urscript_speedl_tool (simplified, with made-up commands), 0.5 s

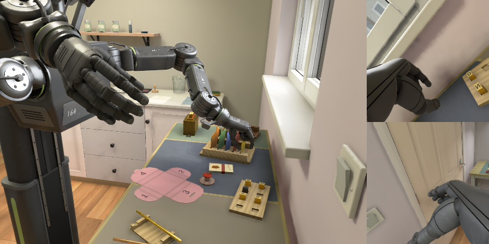R -59 88 361, 81 57 12, 16 -2 -99, 81, tips 13 -10 103, 18 89 104, 3 90 105, -11 90 102, -24 88 86. L 214 392 862, 33 95 1, -91 31 27, 16, tips 13 -20 104, 13 -59 106, 5 -37 62, -8 -33 56, -18 -32 50. Base. Camera 513, 0 34 94, 100 -1 0

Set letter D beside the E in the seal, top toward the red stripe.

right: speedl(in_tool([0.000, 0.001, 0.000, 0.00, 0.00, 0.00]), a=5)
right: rq_move(0)
right: set_thumb([0.000, 0.000, 0.000])
right: set_index([0.000, 0.000, 0.000])
right: set_middle([0.000, 0.000, 0.000])
right: set_ring([0.000, 0.000, 0.000])
right: set_little([0.000, 0.000, 0.000])
left: speedl(in_tool([0.097, -0.057, 0.121, -0.16, 0.15, 0.15]), a=5)
left: rq_move(206)
left: set_thumb([0.000, 0.000, 0.000])
left: set_index([0.000, 0.000, 0.000])
left: set_middle([0.000, 0.000, 0.000])
left: set_ring([0.000, 0.000, 0.000])
left: set_little([0.000, 0.000, 0.000])
set_base([0.000, 0.000, 0.000])
